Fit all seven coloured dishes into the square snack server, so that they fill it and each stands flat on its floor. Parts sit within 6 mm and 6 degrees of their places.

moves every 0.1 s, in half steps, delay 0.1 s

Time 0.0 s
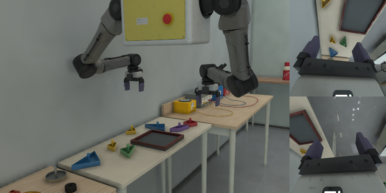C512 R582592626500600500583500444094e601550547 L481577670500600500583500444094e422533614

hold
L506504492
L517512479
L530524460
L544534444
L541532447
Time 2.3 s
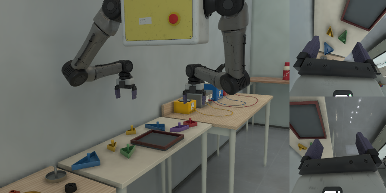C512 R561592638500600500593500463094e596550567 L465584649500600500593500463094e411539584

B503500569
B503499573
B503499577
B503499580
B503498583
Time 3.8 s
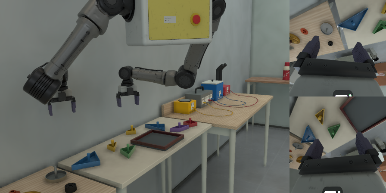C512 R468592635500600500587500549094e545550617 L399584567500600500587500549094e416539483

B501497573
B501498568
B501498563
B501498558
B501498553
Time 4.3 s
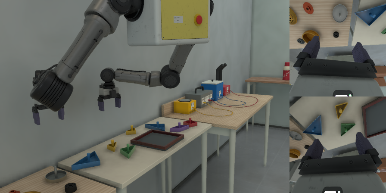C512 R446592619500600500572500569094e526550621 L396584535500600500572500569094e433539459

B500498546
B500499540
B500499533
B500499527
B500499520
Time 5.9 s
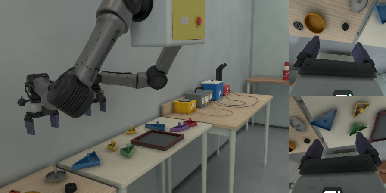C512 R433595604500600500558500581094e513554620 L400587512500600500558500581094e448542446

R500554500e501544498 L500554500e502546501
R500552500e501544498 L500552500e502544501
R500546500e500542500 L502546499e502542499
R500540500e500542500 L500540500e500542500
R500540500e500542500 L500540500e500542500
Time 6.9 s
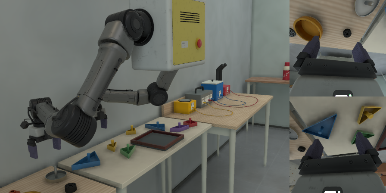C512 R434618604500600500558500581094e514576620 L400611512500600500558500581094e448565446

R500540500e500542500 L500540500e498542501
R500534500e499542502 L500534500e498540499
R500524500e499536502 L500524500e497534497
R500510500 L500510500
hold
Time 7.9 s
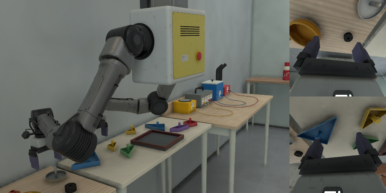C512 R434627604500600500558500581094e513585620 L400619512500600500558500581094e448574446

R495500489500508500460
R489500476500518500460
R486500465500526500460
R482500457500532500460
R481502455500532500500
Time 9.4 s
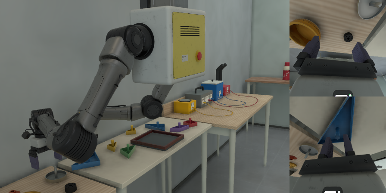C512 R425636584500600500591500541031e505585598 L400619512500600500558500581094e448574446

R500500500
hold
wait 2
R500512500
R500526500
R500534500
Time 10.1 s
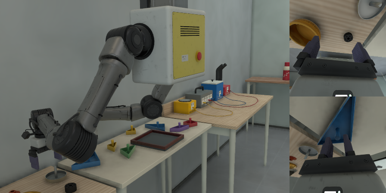C512 R425637584500600500591500541031e505585598 L400619512500600500558500581094e448574446

R500536500500500500477
R500528500e494496508
R500518500e495496512
R501510502e496498509
hold
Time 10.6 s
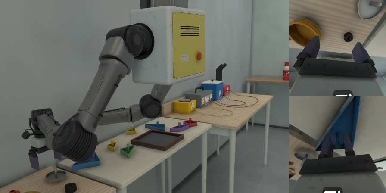C512 R425645584500600500591500541027e504585599 L400619512500600500558500581094e448574446

hold
hold
hold
hold
R507480504500496500500
R516460512500492500500
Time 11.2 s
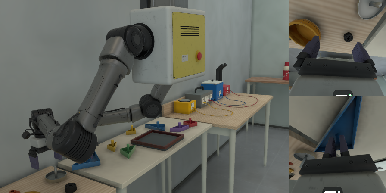C512 R425645584500600500591500541015e505585600 L400619512500600500558500581094e448574446

R535438528500482500500
R551426540500474500500
R563428546500468500500
R566442548499468498500
R566466548499466498500
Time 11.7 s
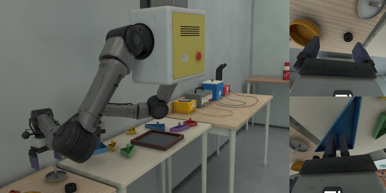C512 R437628592499600500581501559015e517589613 L400619512500600500558500581094e448574446

R564486548499466498500
R566498550500466500500e560500564
R566500548500468500500e560496564
R566502548500468500500
R564502548499468498500
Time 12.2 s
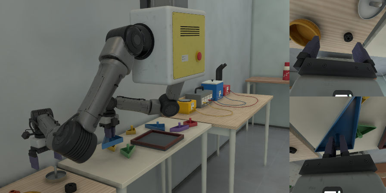C512 R454625605499600500559500581015e534589629 L400619512500600500558500581094e448574446

R566500548499466498500
R564498548502466499500
R564500548500468500500
R566500548500468500500
R566500548500468500500
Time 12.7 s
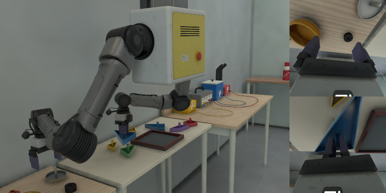C512 R471625617500600500532500595015e551584643 L400619512500600500558500581094e448574446

R564500548500468500500
R564502548500468500500
R564504548500466500500
R566508548500466500500
R564512548499468498500
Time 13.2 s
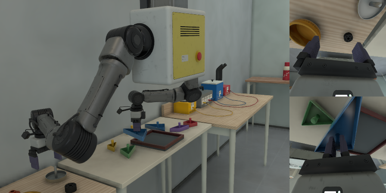C512 R488626630499600500502500600015e568573655 L400619512500600500558500581094e448574446

R563514546499470498500
R558514544500470500500
R547516534500476500500
R534516524500484500500
R516514512500492500500
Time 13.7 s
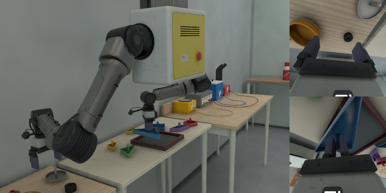C512 R503630641500600499477501597015e580563661 L400619512500600500558500581094e448574446

R506512507502496499500
R501508502
R500506500500500500500
hold
hold
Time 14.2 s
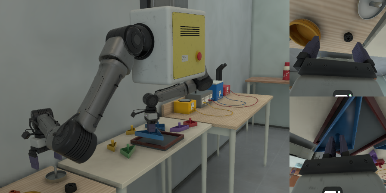C512 R504632642500600500474500597015e580563661 L400619512500600500558500581094e448574446

hold
R499512498
R499524498
R499528498
R501524502
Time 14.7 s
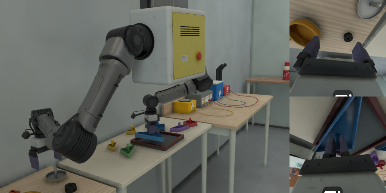C512 R504636642500600500474500597015e580565660 L400619512500600500558500581094e448574446

R501520502
R500520500
R501518496
R500516494
R498512494
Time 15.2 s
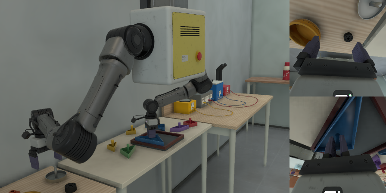C512 R504641641500600500474500597015e579567658 L400619512500600500558500581094e448574446

R497508497
hold
R500504500
hold
hold
R500504500500500500517
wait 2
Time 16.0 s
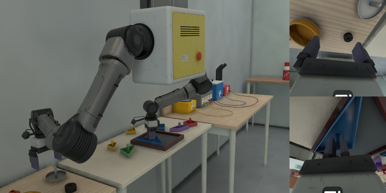C512 R504642641500600500474500597015e579567657 L400619512500600500558500581094e448574446

hold
hold
hold
hold
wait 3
R500484500
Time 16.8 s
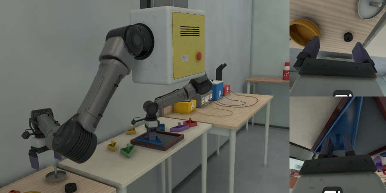C512 R504643641500600500474500597032e579567657 L400619512500600500558500581094e448574446

R500466500
R500450508
R504448520500504500500
R508460550500510500500
R514478579500516500500
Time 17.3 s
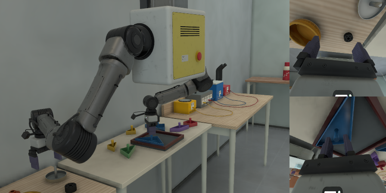C512 R505633644500600500476500597032e581561662 L400619512500600500558500581094e448574446

R517490603500522500500
R517496612500524500500
R518500613500524500500
R518500613500522500500
R518500613500522500500
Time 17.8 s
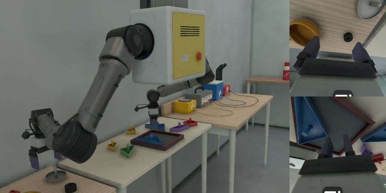C512 R509631671500600500496500600032e584553667 L400619512500600500558500581094e448574446

R518500613500524500500
R517504612500524500500
R515506610500522500500
R515510604500522500500
R514514594502520499500
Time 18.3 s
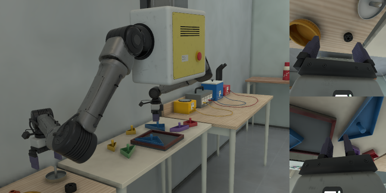C512 R514632701500600499516501599032e580552669 L400619512500600500558500581094e448574446

R511516568502514499500
R507518540502508499500
R503514518
R499510504
R500504500
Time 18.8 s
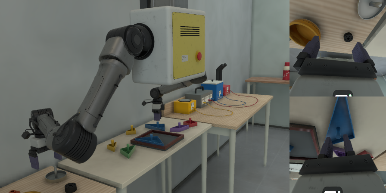C512 R516635714500600500526500597032e575554669 L400619512500600500558500581094e448574446

R500502500500500500500
hold
hold
R500512500
R501526502
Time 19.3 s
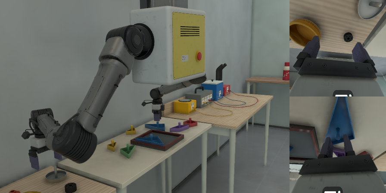C512 R516636714500600500526500597032e574555669 L400619512500600500558500581094e448574446

R500536500
R500536500500500500476
R500528500
R500520500
hold
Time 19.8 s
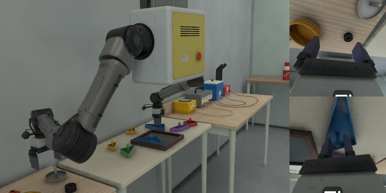C512 R516644714500600500526500597031e570559667 L400619512500600500558500581094e448574446

hold
hold
hold
hold
hold
R502482493500496500500
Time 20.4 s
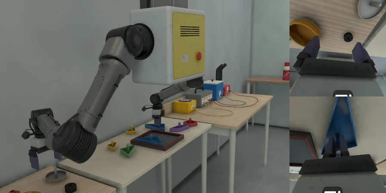C512 R516645714500600500526500597014e570559667 L400619512500600500558500581094e448574446

R502462487500490500500e530470512
R507438475500478500500
R508422462500468500500
R510426454500464500500
R510440449498462501500
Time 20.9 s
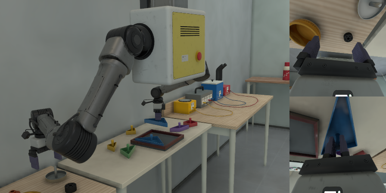C512 R517629706500600501505499600014e582548671 L400619512500600500558500581094e448574446

R510464449498460501500
R510486449498460499500
R509498450499460498500
R509500450500460500500
R509498452500460500500
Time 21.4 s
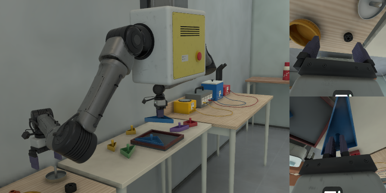C512 R520625693500600500469500595014e589541671 L400619512500600500558500581094e448574446

R510500449498460501500
R509500450500460500500
R509500450500462500500
R509500450498462501500
R509498452498462501500
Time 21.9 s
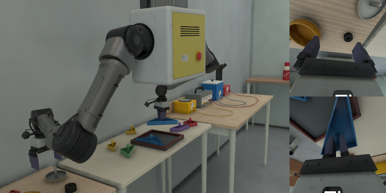C512 R522625680500600500437500578014e593538671 L400619512500600500558500581094e448574446

R511500451500460500500
R510500449500460500500
R510500449500462500500
R509500452500462500500
R509504452500460500500
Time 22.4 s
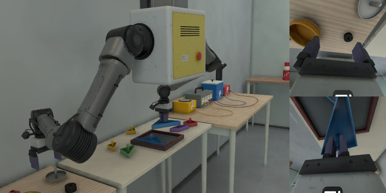C512 R525625666500600500414500551014e595536670 L400619512500600500558500581094e448574446

R509506450500460500500
R509510450500462500500
R510512449500462500500
R509514452498462501500
R508514454498464501500
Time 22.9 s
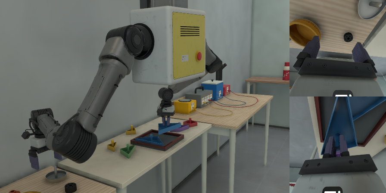C512 R527628653500600500401500517014e595539669 L400619512500600500558500581094e448574446

R507514465500472500500
R505514474500480500500
R504514486500488500500
R503512495
R500508500
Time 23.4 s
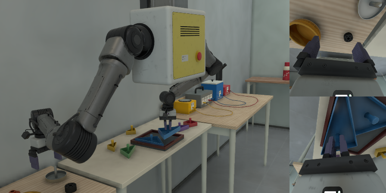C512 R529631647500600500400500500014e595542668 L400619512500600500558500581094e448574446

R498504501
hold
hold
hold
R500512500
R498522501
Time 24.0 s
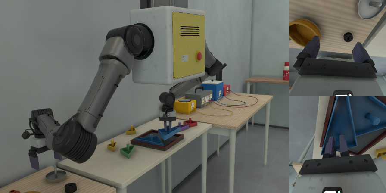C512 R528633647500600500400500500014e595543667 L400619512500600500558500581094e448574446

R500526500
R500524500
R500522500
R500520500
R499518496
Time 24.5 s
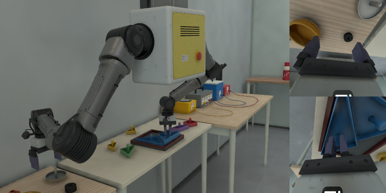C512 R528639647500600500400500501014e593547666 L400619512500600500558500581094e448574446

R499516490
R500514492
R499510496
R500504500
hold
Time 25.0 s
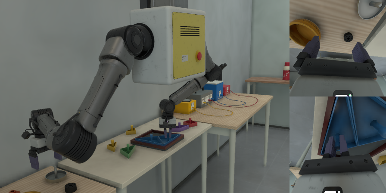C512 R528642646500600500400500501014e593550665 L400619512500600500558500581094e448574446

hold
R500502500500500500518
hold
hold
hold
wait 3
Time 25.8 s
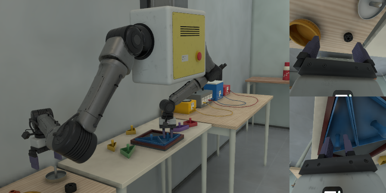C512 R528643646500600500400500501032e593550664 L400619512500600500558500581094e448574446

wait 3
R500484500
R500466500
R495452497500502500500
R485448492500506500500
R460460476500510500500
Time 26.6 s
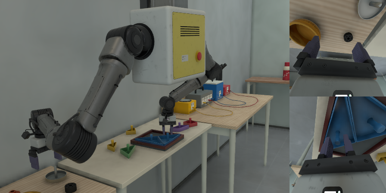C512 R527635645500600500400500502032e594546666 L400619512500600500558500581094e448574446

R437476462500516500500
R421492450500520500500
R416498447500524500500
R414500446500524500500
R412500448500522500500
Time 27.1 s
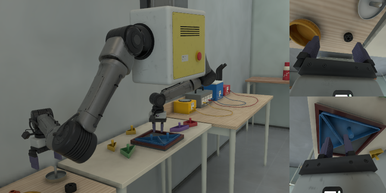C512 R509631634500600500402500519032e581562661 L400619512500600500558500581094e448574446

R412500446500522500500
R414500446500524500500
R414504446500524500500
R416506447500524500500
R419510450500522500500
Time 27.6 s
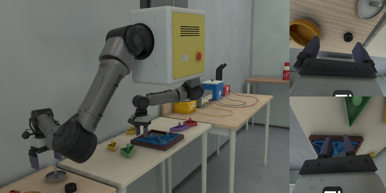C512 R487631620500600500408500539032e560579650 L400619512500600500558500581094e448574446

R429514456500518500500
R449516469500514500500
R469516480501508502500
R487514491
hold
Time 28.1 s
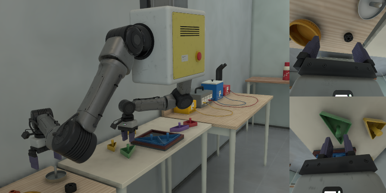C512 R472635611500600500414500551032e548585642 L400619512500600500558500581094e448574446

R500504500500500500500
hold
hold
hold
R501512502
